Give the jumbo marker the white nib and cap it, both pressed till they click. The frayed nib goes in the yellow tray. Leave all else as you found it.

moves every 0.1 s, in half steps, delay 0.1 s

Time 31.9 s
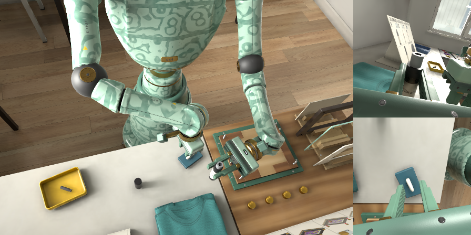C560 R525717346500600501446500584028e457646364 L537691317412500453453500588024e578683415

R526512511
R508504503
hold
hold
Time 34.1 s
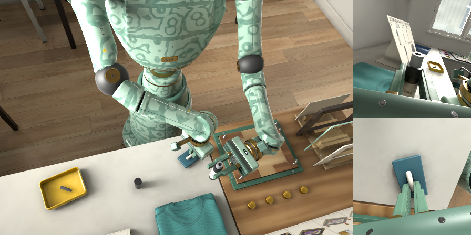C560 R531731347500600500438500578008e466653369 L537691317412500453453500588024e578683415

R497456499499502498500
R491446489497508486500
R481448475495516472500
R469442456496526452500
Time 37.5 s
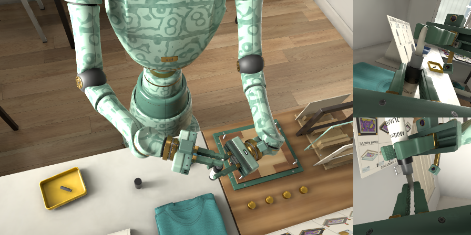C560 R544675319597500478522500597009e444679388 L537691317412500453453500588024e578683415

hold
hold
R501504502
R501512502
R501520502
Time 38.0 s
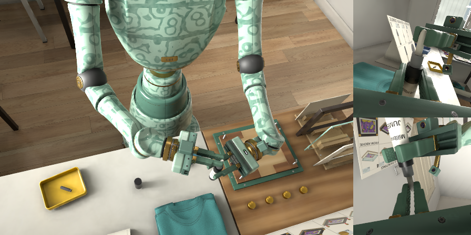C560 R544676319597500478522500597009e444679388 L537691317412500453453500588024e578683415

R498522501
R498520501
R498518501
R500510500
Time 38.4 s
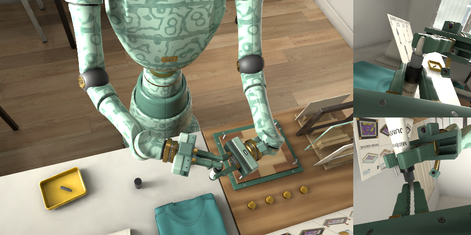C560 R544679320598499478522500598009e445680389 L537692317412501453453499588024e578683415

R500500500
R500490500
R498484501
R498486501
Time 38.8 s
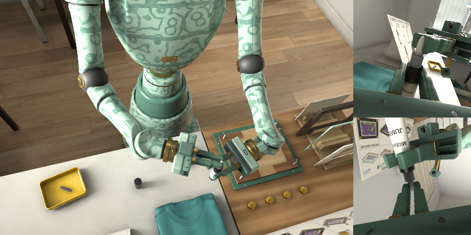C560 R544677319597500478522500597009e444679388 L537691317412500453453500588024e578683415

hold
hold
hold
R501494502
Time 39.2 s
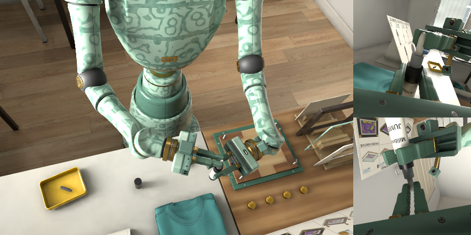C560 R544676319597500478522500597009e444679388 L537691317412500453453500588024e578683415

R501490502
R500484500
R500482500
R500484500
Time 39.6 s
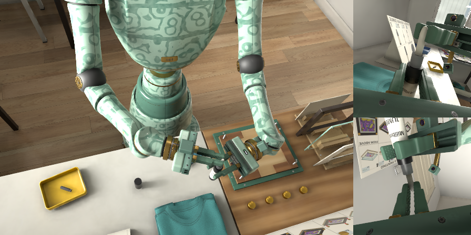C560 R544673319597500478522500597009e443678387 L537691317412500453453500588024e578683415

R498488501
hold
hold
hold
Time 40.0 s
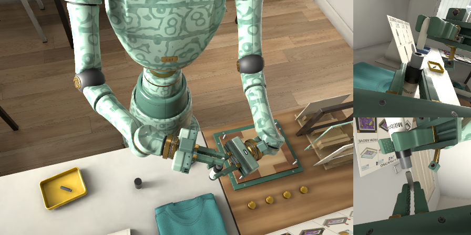C560 R543672319597500478522500597009e443678387 L537691317412500453453500588024e578683415

R501504502
R501508502
R501510502
R499510503
R499510503
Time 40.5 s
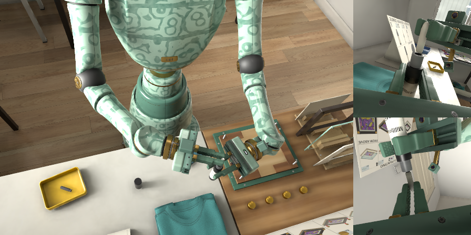C560 R544674320597500478522500597009e443678387 L537691317412500453453500588024e578683415

R500510500
R500508500
hold
hold
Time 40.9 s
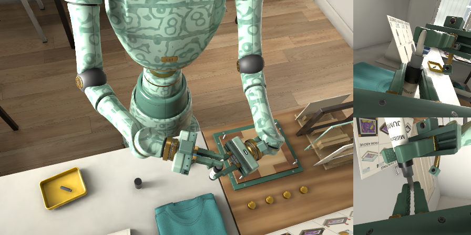C560 R544676320597500478522500597009e444679388 L537691317412500453453500588024e578683415

R501504502
R501512502
R501518502
R498520501
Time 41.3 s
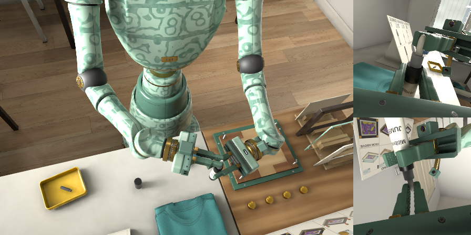C560 R544678320597500478522500597009e444679389 L537691317412500453453500588024e578683415

R498524501
R498526501
R498524501
hold
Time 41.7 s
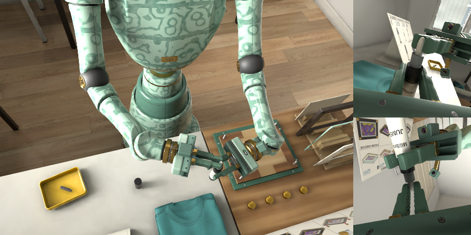C560 R544679320598498478522500598009e446680389 L537692317412501453453499588024e578683415

R500508500
R500496500
R498488501
R498486501
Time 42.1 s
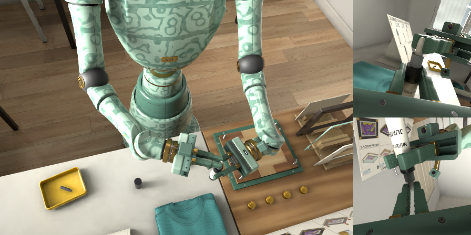C560 R544678320597500478522500597009e444679389 L537691317412500453453500588024e578683415

R501488502
R501492502
hold
hold
R499494503499500498521
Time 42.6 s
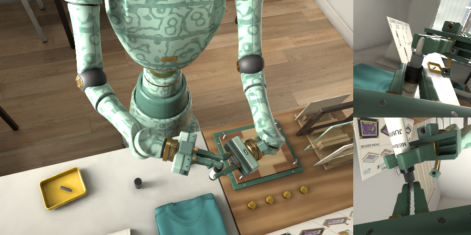C560 R544677320597501477523500597009e444679388 L537690317412499453453500588024e578683415

hold
hold
hold
R488500503
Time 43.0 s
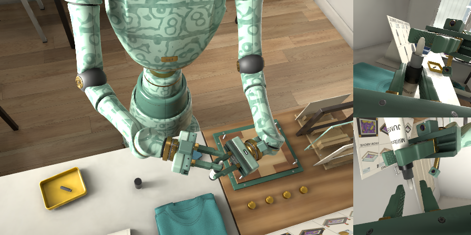C560 R544676320597500477523500597030e444679388 L537691317412500453453500588024e578683415

R464500508
R442510511501500508500
R428528508506500519500
R416550501508500529530
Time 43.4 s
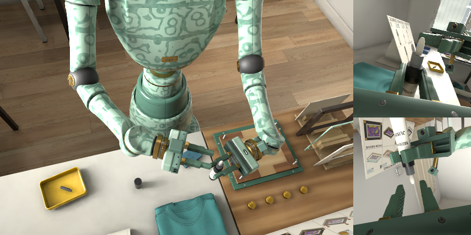C560 R533679321597507477523500597030e433679390 L537691317412500453453500588024e578683415

R405574493509500537500
R393586491510500541500
R386586494509500539500
R381580498509500537500e433474510
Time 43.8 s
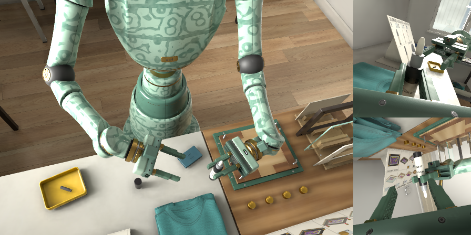C560 R510696319591535478524500597060e415673389 L537691317412500453453500588024e578683415

R378574502508500536500
R379568506510500535500
R385562508510502535500
R406556508507502534500
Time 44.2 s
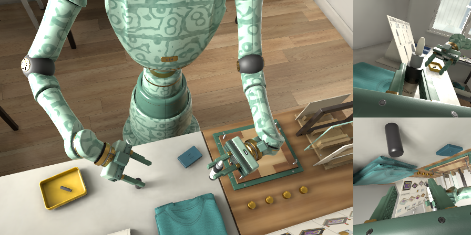C560 R485711320579558480525500597060e402667391 L537691317412500453453500588024e578683415

R436550506508500529500
R467534503506500521500
R487514501
R498504501
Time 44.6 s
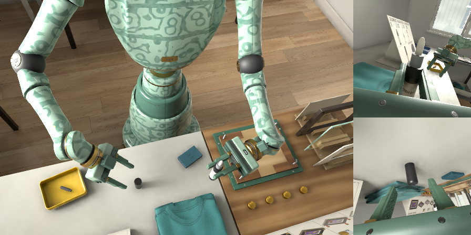C560 R475719321569570482525500597060e400664391 L537691317412500453453500588024e578683415

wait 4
R501498502
hold
R501498502
hold
hold
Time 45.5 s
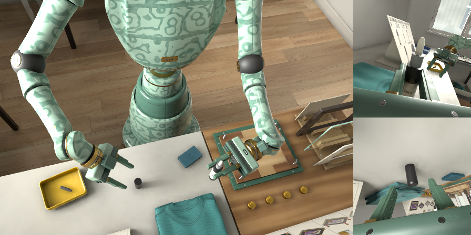C560 R476719321569570482525500597060e400664391 L537691317412500453453500588024e578683415

R508508499
R517518495500500500485
R527528491
R535534490
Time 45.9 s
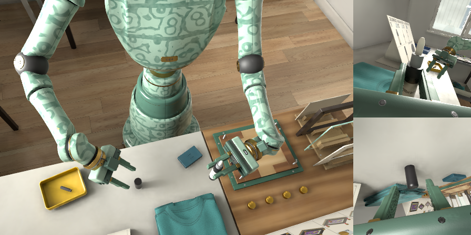C560 R479722320569570483525500597045e403666389 L537691317412500453453500588024e578683415

R537536490
R533534491
R522524495
R514514498
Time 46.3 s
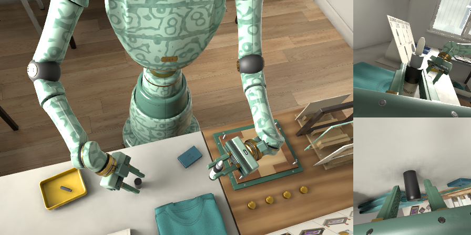C560 R486729318569570483525500597045e411670387 L537691317412500453453500588024e578683415

hold
hold
R500500500
R500500500500500500460
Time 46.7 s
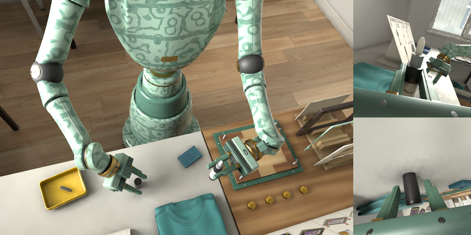C560 R487730318569571482525500597045e412670387 L537691317412500453453500588024e578683415

R500498500500500500460
R500498500500500500460
R501500502500500500490
R501500502500500500490
R499498503498500501490
